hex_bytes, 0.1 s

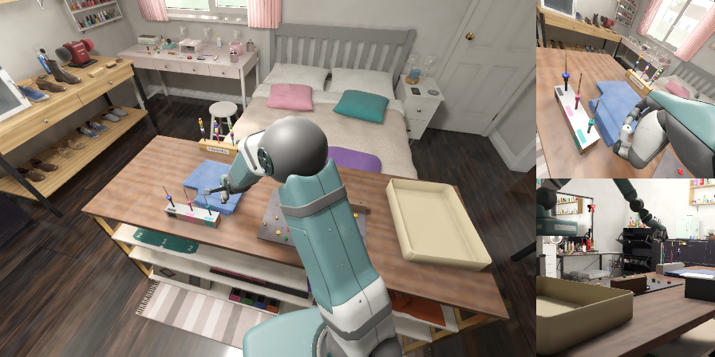R -171 682 565, -26 97 -5, -19 0 98, 3, tips 18 34 106, 18 58 108, 6 45 63. Base. Head -8 47. Camera 1677, 0 72 70, 100 0 0

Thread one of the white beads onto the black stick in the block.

91C87F7E98137FF7B3FFF800800800800800800800800800800800800800800
